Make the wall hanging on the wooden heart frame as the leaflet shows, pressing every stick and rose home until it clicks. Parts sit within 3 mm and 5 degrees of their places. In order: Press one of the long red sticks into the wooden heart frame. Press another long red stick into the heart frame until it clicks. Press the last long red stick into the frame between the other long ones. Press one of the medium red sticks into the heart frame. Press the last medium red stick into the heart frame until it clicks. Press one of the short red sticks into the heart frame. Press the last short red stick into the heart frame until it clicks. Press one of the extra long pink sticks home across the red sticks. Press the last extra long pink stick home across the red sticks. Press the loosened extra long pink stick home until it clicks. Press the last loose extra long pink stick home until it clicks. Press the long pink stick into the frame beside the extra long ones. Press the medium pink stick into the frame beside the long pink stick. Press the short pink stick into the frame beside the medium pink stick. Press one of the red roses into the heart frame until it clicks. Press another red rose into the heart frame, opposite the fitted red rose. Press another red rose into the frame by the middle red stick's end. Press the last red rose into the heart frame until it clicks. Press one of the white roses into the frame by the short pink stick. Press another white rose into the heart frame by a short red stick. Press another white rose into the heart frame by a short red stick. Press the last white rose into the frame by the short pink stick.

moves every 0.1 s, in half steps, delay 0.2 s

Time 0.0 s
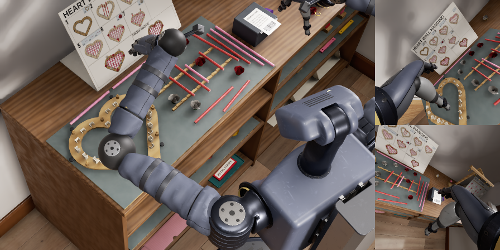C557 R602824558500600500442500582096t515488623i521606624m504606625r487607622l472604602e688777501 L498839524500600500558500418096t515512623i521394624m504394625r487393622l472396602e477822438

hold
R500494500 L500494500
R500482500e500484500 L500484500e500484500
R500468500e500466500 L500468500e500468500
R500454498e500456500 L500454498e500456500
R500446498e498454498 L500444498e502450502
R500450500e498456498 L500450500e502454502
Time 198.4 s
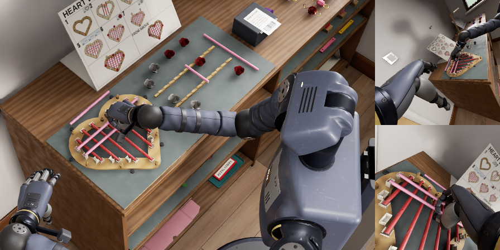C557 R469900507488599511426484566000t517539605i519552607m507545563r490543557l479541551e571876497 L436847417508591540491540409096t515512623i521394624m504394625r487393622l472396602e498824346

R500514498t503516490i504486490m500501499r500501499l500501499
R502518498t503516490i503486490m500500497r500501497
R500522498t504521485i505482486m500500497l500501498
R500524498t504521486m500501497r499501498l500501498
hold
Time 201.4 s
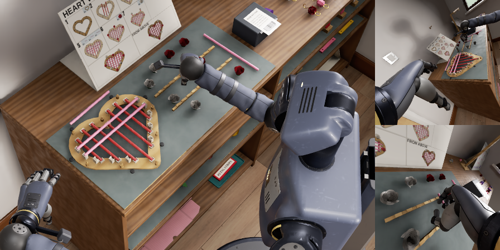C557 R527897563497600506514495599007t518531606i518564608m506543574r490540566l478539560e596876505 L436847417508591540491540409096t515512623i521394624m504394625r487393622l472396602e498824346

R576500573496538497500
R575498575496538499500
R575500575496538499500
R578500573496538499500e501480533
R579498573496534497500
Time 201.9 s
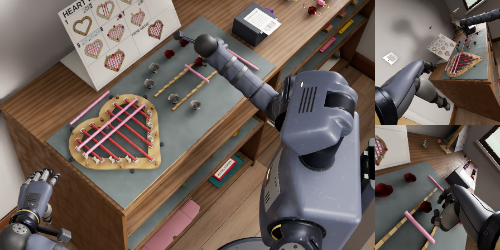C557 R548897582499600502548499588007t518531606i518564608m506543574r490540566l478539560e596873510 L436847417508591540491540409096t515512623i521394624m504394625r487393622l472396602e498824346

R576498571498530498500
R549508548500518500500
R521516522
R505514505
R500506500
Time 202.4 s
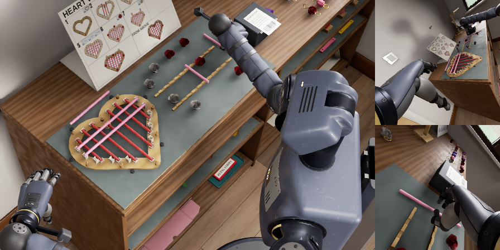C557 R563899596499600499565501576007t518531606i518564608m506543574r490540566l478539560e597869516 L436847417508591540491540409096t515512623i521394624m504394625r487393622l472396602e498824346

hold
hold
hold
R498510498
R497520495
R499526496
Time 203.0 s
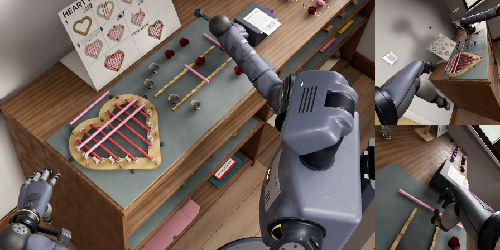C557 R563900597500600500565500576007t518531606i518564608m506543574r490540566l478539560e597869516 L436847417508591540491540409096t515512623i521394624m504394625r487393622l472396602e498824346

R498528498
R500524498
R500518500
hold
hold
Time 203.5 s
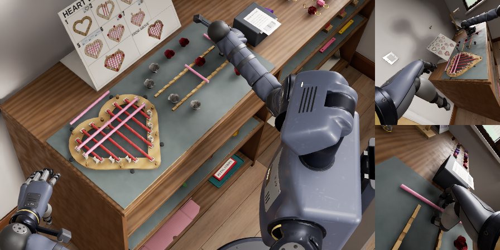C557 R563907596500600500565500576007t518531606i518564608m506543574r490540566l478539560e597870514 L436847417508591540491540409096t515512623i521394624m504394625r487393622l472396602e498824346

hold
Rt500504500i500496500
Rt500505500i501495500
hold
Ri501495500
Ri500495500
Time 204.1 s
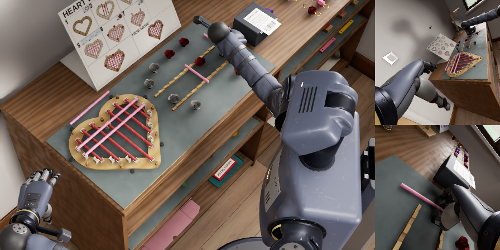C557 R563907596500600500565500576002t518535606i518560608m506543574r490540566l478539560e597870513 L436847417508591540491540409096t515512623i521394624m504394625r487393622l472396602e498824346

Rt500501500
Rt500502498i500497498
Rt501511493i502490493m500500498r500500497l501501498
Rt503519487i504483487m500500497
Rt503520487i504482487m500500497r500500497l501501497
